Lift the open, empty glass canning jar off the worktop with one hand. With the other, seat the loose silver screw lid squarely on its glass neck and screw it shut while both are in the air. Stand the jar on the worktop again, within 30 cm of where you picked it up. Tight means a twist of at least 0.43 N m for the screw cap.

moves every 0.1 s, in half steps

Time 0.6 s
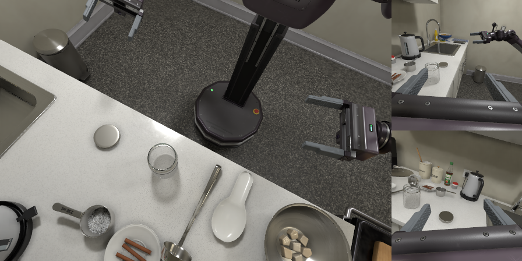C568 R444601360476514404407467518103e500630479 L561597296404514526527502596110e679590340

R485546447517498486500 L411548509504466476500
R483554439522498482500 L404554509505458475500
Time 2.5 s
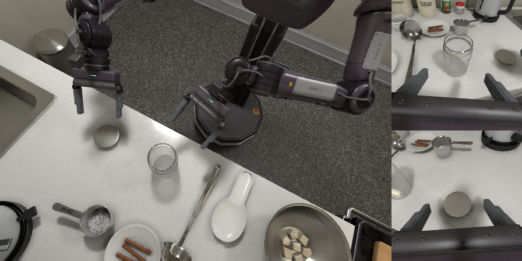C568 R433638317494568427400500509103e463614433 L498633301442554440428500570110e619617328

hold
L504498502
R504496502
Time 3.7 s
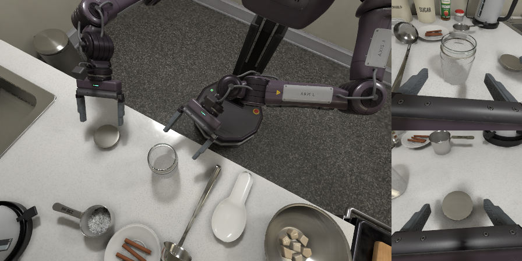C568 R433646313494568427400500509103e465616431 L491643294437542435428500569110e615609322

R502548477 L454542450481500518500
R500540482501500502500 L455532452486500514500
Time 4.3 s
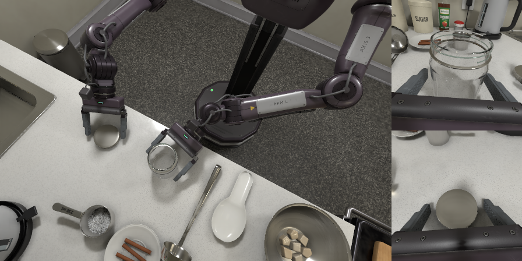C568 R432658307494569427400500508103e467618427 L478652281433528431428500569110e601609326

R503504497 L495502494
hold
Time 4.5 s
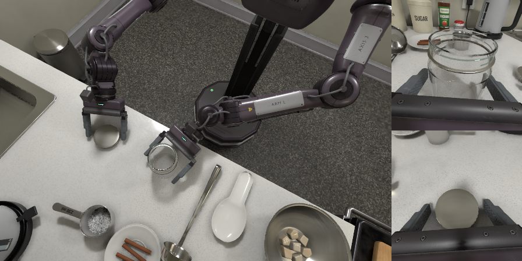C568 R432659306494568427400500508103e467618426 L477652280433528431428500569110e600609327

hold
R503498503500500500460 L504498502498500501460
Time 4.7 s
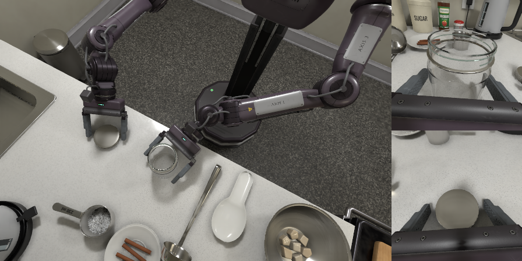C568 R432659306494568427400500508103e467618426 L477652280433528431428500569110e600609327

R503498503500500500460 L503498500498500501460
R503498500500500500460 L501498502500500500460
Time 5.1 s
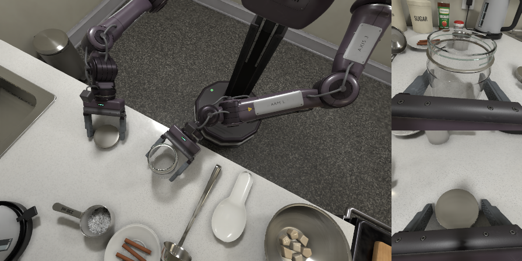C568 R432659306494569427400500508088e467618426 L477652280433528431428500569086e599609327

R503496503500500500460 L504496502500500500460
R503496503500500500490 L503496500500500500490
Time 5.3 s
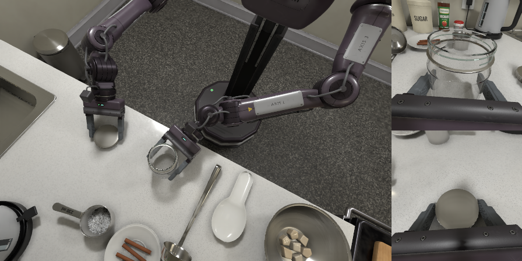C568 R432659306494569427400500508082e467618426 L477652280433528431428500569084e599609327

R504496502500500500490 L503496500500500500490
R504498502500500500490 L503496500500500500490
hold
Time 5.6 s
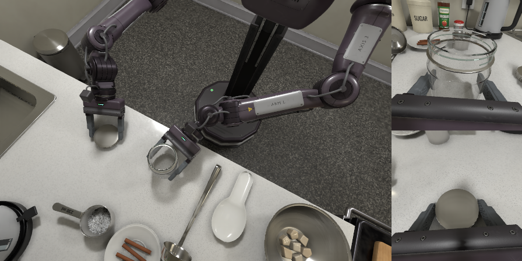C568 R432659306494569428400500508082e467618426 L477652280433528431428500569084e599609327

hold
hold
L503498503
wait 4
R503496500 L504496502
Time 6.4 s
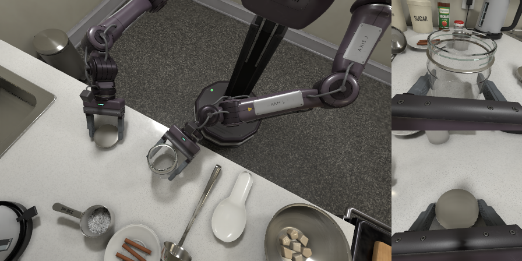C568 R432659306494569428400500508082e467618426 L477652280433528431428500569084e599609327

hold
R504496502 L504496502
Re506506492
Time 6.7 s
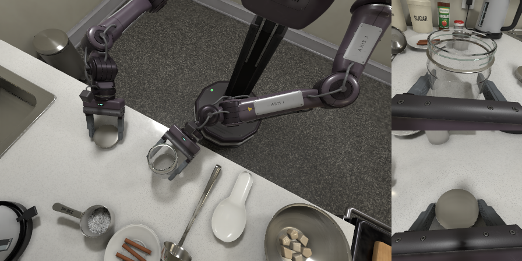C568 R432659306494569428400500508082e467618426 L477652280433528431428500569084e599609327

hold
hold
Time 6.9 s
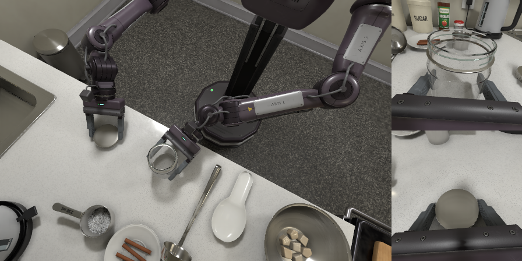C568 R432659307494569427400500508082e468619426 L477652280433528431428500569084e600609327

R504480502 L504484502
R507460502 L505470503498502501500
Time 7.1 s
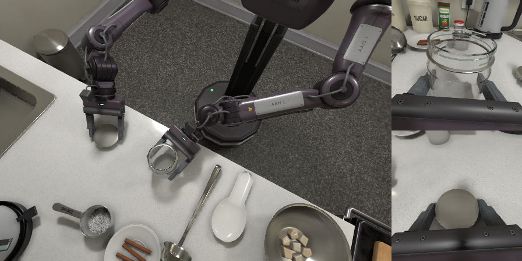C568 R432658306494569427400500508082e468618426 L477651280433528431428500569084e600609326

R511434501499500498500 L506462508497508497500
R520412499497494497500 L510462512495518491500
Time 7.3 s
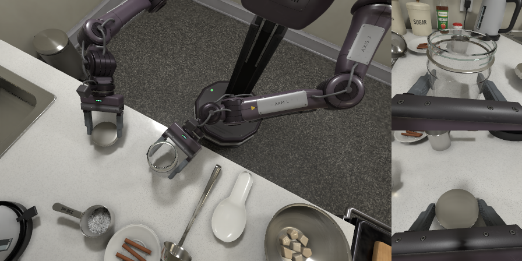C568 R433651306494568427400501508082e467617426 L477648281432528432430501571085e602607324

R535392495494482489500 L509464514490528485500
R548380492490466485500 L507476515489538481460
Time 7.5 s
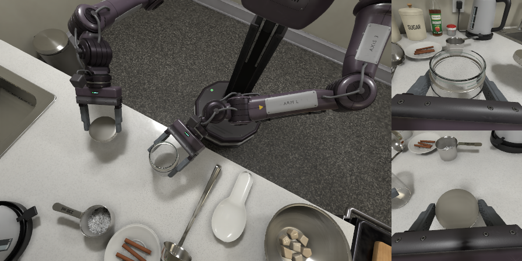C568 R436640306501567426400504502082e465613424 L478644282427530439438508578086e606604321

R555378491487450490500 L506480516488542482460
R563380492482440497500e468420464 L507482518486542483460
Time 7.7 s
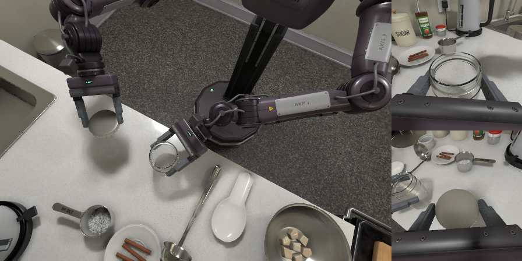C568 R442627305517563424402508484082e462607419 L479641284420533449452516586086e610600319

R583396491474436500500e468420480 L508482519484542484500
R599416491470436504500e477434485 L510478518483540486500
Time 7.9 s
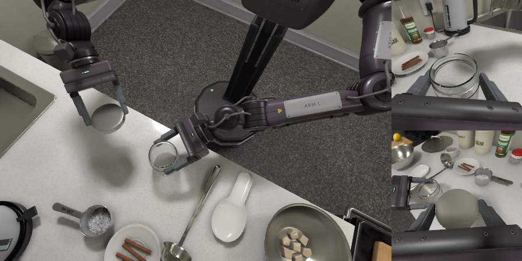C568 R450615303535556425408505460082e458599418 L479640286415535460467523591087e613596316

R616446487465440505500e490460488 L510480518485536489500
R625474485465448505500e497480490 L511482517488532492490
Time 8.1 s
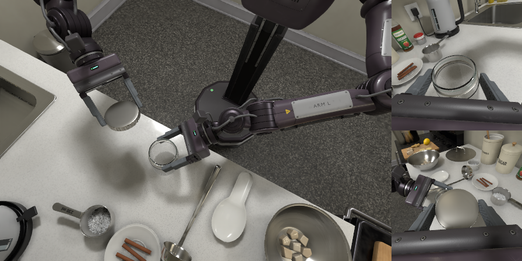C568 R462609302551548429420497440082e457594417 L480638287412537471482530594089e615592315

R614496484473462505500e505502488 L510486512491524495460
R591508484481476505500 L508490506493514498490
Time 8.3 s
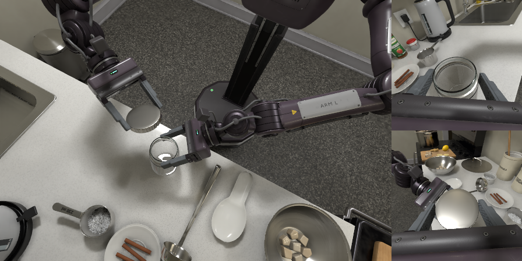C568 R475608300561541432430488430082e457594417 L481636289410538478492534594086e616589314

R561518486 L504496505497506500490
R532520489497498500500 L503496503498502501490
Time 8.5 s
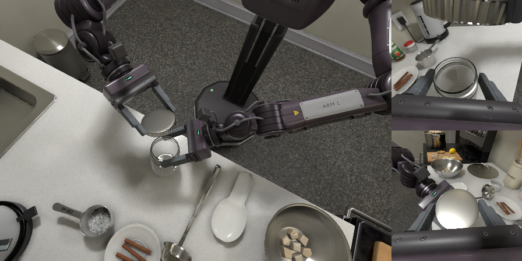C568 R482610298564539434434485427082e458596416 L481636289410538480494535594085e617589314

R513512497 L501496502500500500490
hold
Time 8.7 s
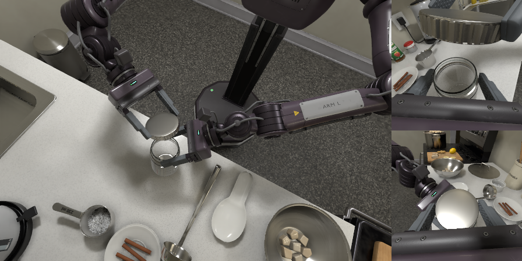C568 R483612297564539434434485427082e458598415 L481636289410538481495535594085e617589314

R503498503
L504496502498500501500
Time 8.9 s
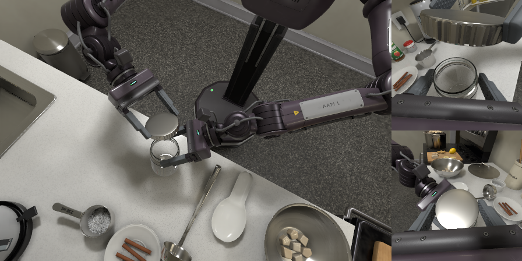C568 R483612298564539434434485427082e458598416 L481636289410539480495535594085e617588314

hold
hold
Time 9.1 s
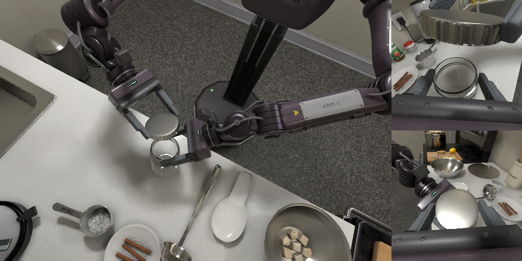C568 R483612297564539434434485427082e458598416 L481636289410538480495535594085e617588314

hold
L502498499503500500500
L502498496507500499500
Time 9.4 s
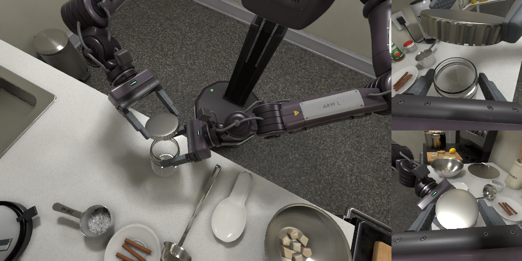C568 R483612297564539434434485427082e458598416 L481636289410539481495534594085e617588314

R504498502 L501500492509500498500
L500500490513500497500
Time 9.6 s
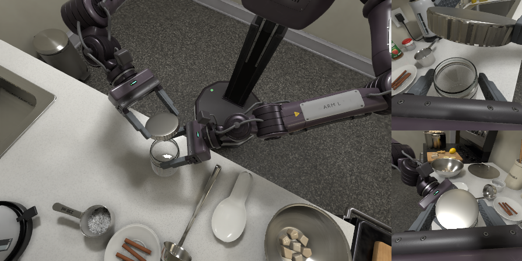C568 R483612297564539434434485427082e458598416 L480636288410540482495531595085e616588314

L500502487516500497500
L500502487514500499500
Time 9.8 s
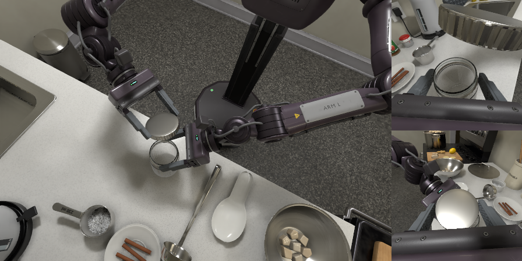C568 R483612297564539434433485427082e458598416 L480637287411542485495524597085e615588314

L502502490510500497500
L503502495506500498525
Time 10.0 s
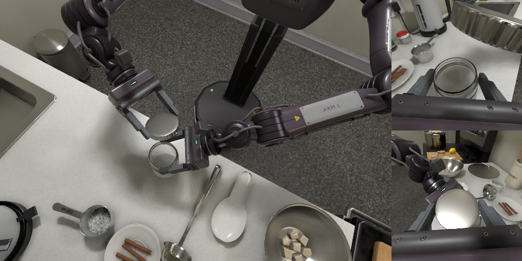C568 R483612297564539434433485427082e458598416 L480637285411544487496520598085e614588314

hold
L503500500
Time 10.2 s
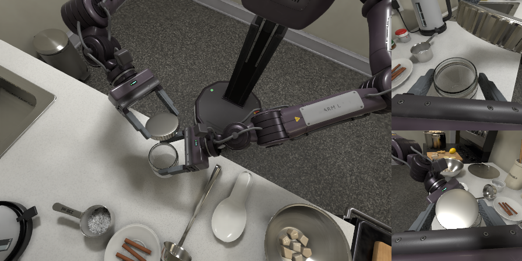C568 R483612298564539434433485427082e458598416 L480637285411544488496519598085e613588314

hold
hold
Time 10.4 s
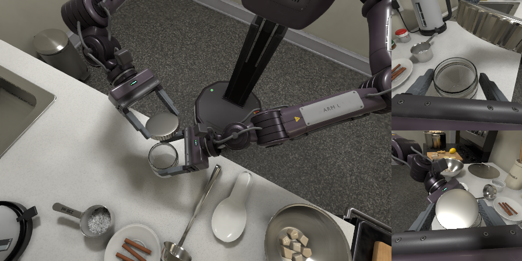C568 R483612298564539434434485427082e458598416 L480637285411545488496519598095e613588314

hold
hold
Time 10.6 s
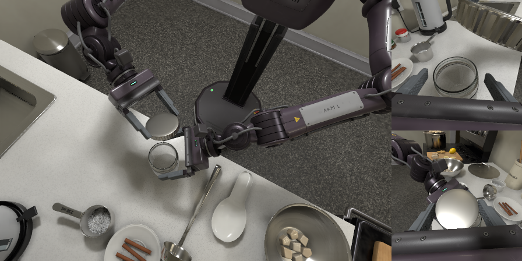C568 R483612297564539434434485427082e458598415 L480637285411545488496519598110e613588314

hold
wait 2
L503502500501496502500
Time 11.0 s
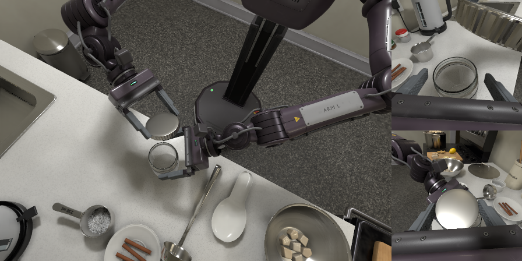C568 R483612297564539434434485427082e458598416 L480637285411544488496519598110e613588314

L503506500503492503500
L504512502505486506500
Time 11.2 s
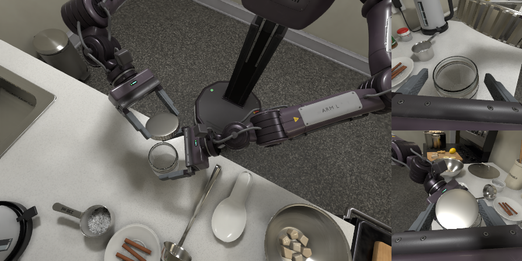C568 R483612297564539434434485427082e458598416 L480638285411544485493518598110e613589314

L503516500505482509500
L502518499507478512500
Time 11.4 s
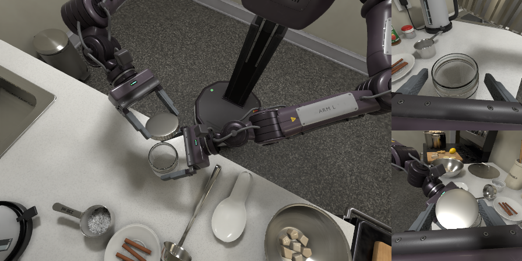C568 R483612297564539434434485427082e458598416 L480640285411541480486516598110e614592315

L502520499509474514500
L502522499507472515500
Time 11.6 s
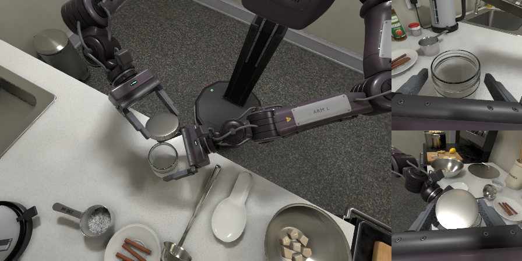C568 R483612297564539434434485427082e458598416 L480642284411538473475511596110e614596316

L502522499508472516500
L503522497508474516500
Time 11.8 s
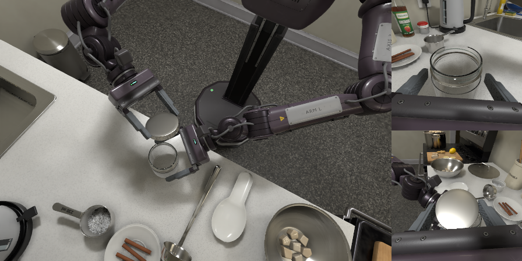C568 R483612297564539434433485427082e458598416 L479645284413533465465506593110e614601318

L502520496506478513500
L497518497503486510500
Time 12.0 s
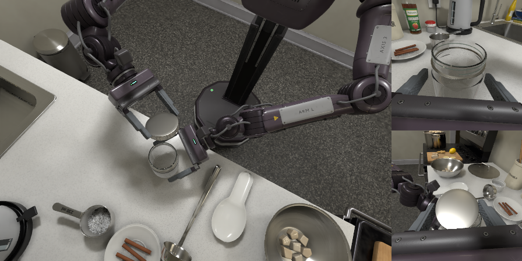C568 R483612298564539434433485427082e458598415 L479648284414530458457502590110e613605320

L495518497501492507500
L492518496500496503500
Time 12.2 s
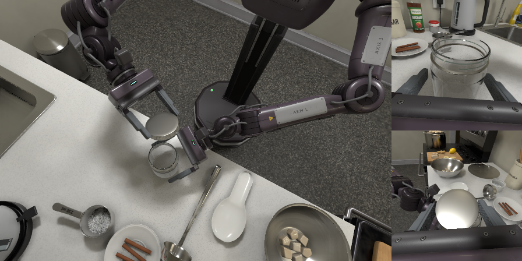C568 R483612297564539434433485427082e458598415 L478650283415528455454500589110e611607322

L491512495
L493506498
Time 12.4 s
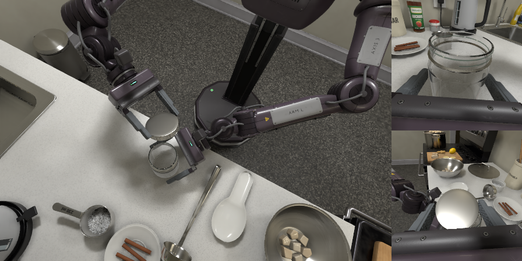C568 R483612297564539434433485427082e458598415 L477652282415528455453500588110e609608323

hold
hold
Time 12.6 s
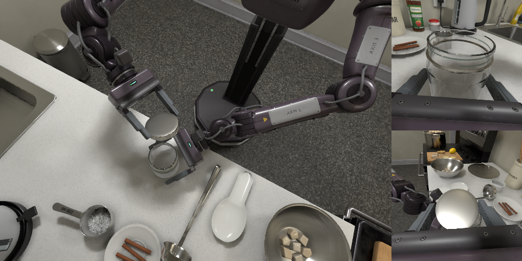C568 R483612297564539434433485427082e458598415 L476652282415528455453500588110e608608323

L504496502501500502460
L503496500501500502460
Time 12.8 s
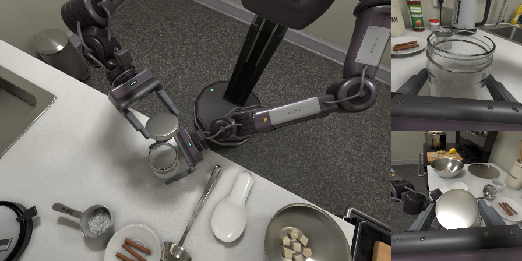C568 R483612297564539434434485427082e458598415 L477652282415527455453500588110e608608323

L503498500500500500460
hold
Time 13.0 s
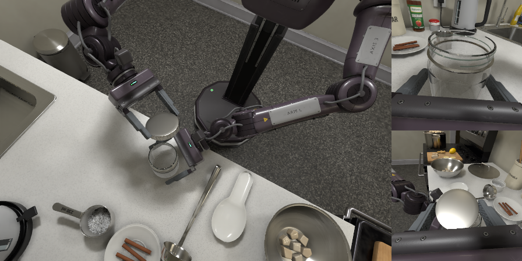C568 R483612297564539434434485427082e458598415 L477652282415527455453500588109e608608323

hold
L503498503500500500460
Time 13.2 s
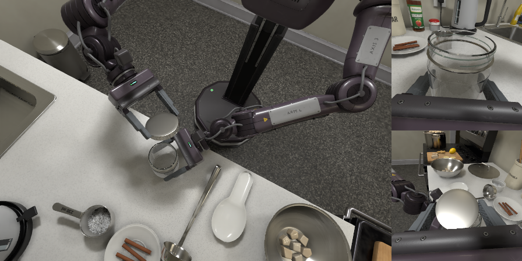C568 R483612297564539434434485427082e458598415 L477652282415528455453500588085e608608323

L504498502500500500490
L504498502500500500490
L504498502500500500490
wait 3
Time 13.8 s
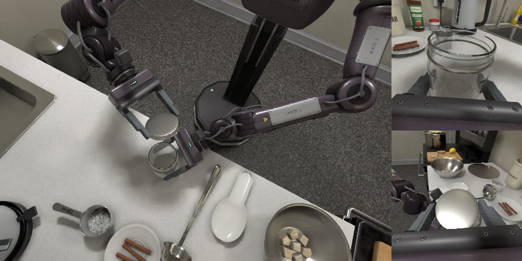C568 R483612297564539434434485427082e458598415 L477652282415528455453500588085e608608323

hold
L503486500
L504474502499502498500
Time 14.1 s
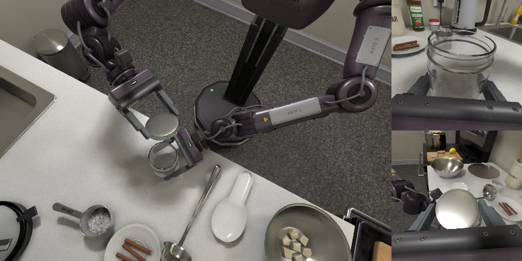C568 R483612297564539434433485427082e458598415 L477652282415528455453500588085e608608323

L503466503493508495500
L505466506487516490500
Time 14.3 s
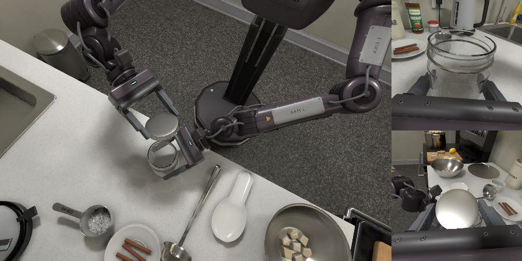C568 R483612297564539434434485427082e458598415 L477648282415529457455503589085e609605321

L509466511482524484500
L514466514478530482500
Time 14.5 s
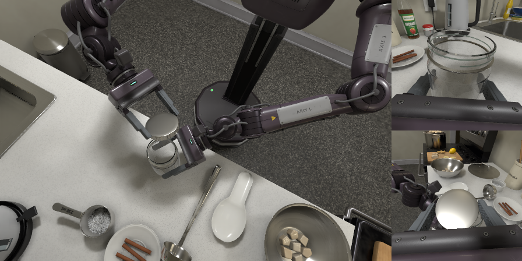C568 R483612297564539434434485427082e458598416 L477645283413531462464511593085e611601319

L518470519476530484500
L519472520477530485500
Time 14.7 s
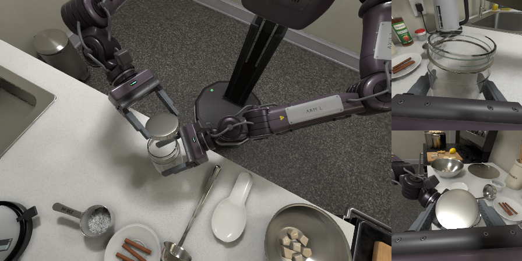C568 R483612297564539434434485427082e458598416 L479642285411534469476522595085e614596316

L515474518481526487500
L510476515485522492500
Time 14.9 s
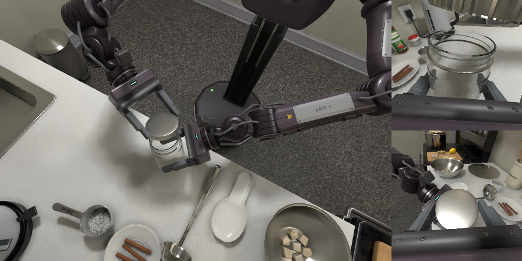C568 R483612297564539434434485427082e458598416 L480639287410536476487530594085e616592315

L506478513491514495500
L502478509496506498500
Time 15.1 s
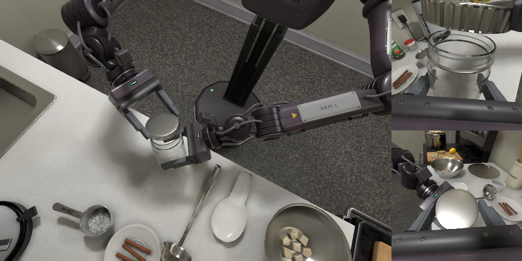C568 R483612297564539434434485427082e458598416 L481637289410538480494534594085e617589314

L501486507
hold
